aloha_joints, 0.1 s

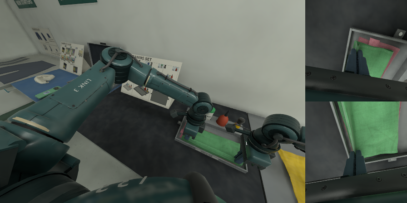R joints 83 59 -95 120 -99 82 -20, 385 -233 38, 1 -1 -100, 99 -14 1, 2. L joints 101 5 -114 91 101 -68 -17, 417 -31 39, 0 1 -100, 99 -15 0, 2. Torso joints 338. Base. Camera 109 30 476, 72 27 -64, 35 -94 0
[1.754, 0.088, -1.993, 1.590, 1.757, -1.181, -0.294, 0.02, 1.454, 1.029, -1.666, 2.094, -1.730, 1.434, -0.350, 0.02, 0.338, 0.000, 0.000, 0.000]

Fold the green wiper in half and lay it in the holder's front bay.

[1.758, 0.085, -1.995, 1.595, 1.750, -1.179, -0.285, 0.20, 1.454, 1.029, -1.666, 2.094, -1.730, 1.434, -0.350, 0.20, 0.338, 0.000, 0.000, 0.000]
